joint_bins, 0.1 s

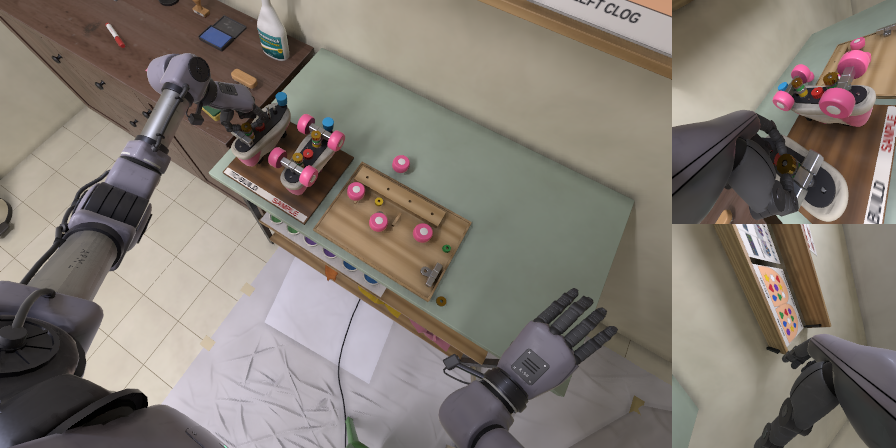R joints -26 1 136 124 21 -151, 444 -255 299, 75 -49 -44, 58 16 80, 96, tips 15 -12 123, 26 105 124, 5 106 125, -16 106 122, -40 102 103. L joints 25 39 65 64 -73 -53, 540 521 157, -1 0 -100, -82 57 1, 14, tips 15 -25 108, 22 -64 110, 5 -45 63, -12 -42 56, -28 -40 51. Torso joints 602. Base. Head 33 69. Camera 207 30 869, 30 20 -93, 54 -84 0

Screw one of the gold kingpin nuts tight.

128 128 128 128 128 128 255 128 128 128 128 128 128 128 128 128 128 128 128 128 128 128 117 125 143 102 139 173 54 128 128 128 128 128 128 128 128 131 128 128 130 128 128 130 128 128 128 128 128 128
